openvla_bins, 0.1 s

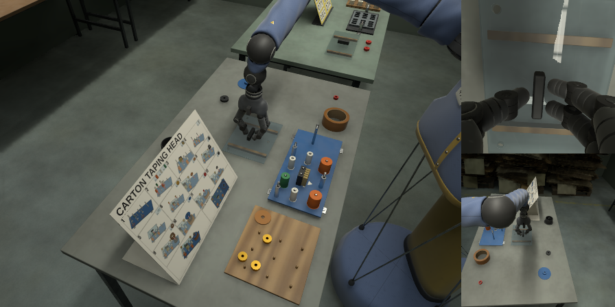R 80 -85 1269, 0 69 72, 92 29 -27, 21, tips 0 -22 176, 15 21 178, -15 21 178. Base. Camera 903, 0 -69 -73

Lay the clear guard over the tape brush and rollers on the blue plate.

128 128 128 128 127 127 21 128 128 128 128 127 128 128 128 128 128 128 128
